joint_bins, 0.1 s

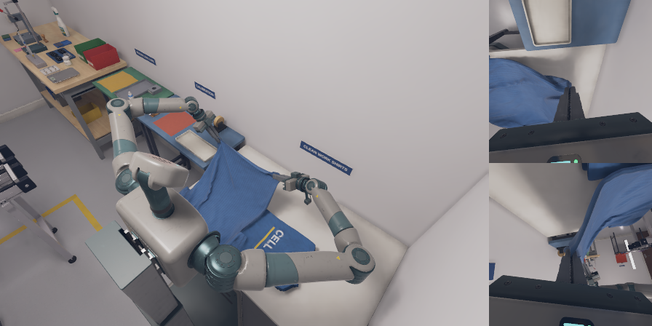R joints 78 47 -87 104 -60 35 150, 624 -43 251, 12 86 -50, -93 27 24, 3. L joints 109 68 -115 103 -70 55 -59, 622 364 250, 26 -42 -87, 97 12 23, 3. Torso joints 758. Base. Camera -111 -485 1276, 50 45 -74, 67 -75 0

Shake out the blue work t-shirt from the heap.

126 124 127 120 129 128 128 0 124 124 127 124 125 122 127 0 128 128 128 128
